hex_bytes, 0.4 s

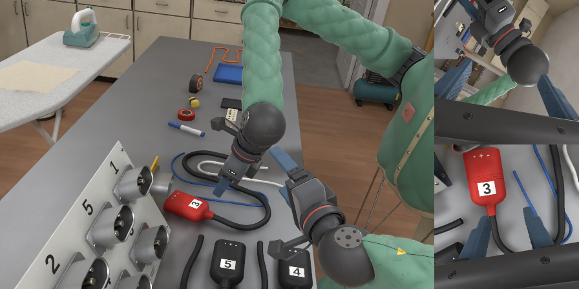R 65 549 759, -29 92 27, 38 -15 91, 46. L 159 411 616, -34 -2 94, -35 -92 -14, 92. Camera 652, 5 50 86, 100 -9 0

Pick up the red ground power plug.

74970E85E92180892694E8237BA82C7558D27AE29E
